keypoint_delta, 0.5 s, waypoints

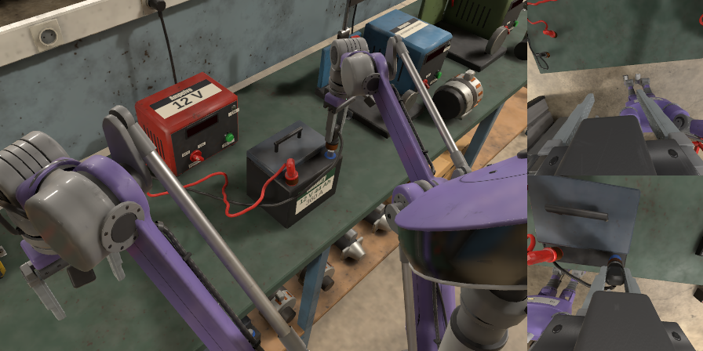R 203 773 892, -1 100 0, 71 0 71, 29. L -232 575 318, 0 100 0, 74 0 67, 80. Camera 1010, 2 72 69, 100 -2 0

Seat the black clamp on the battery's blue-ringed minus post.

R502505499521501520479501478 L500500500
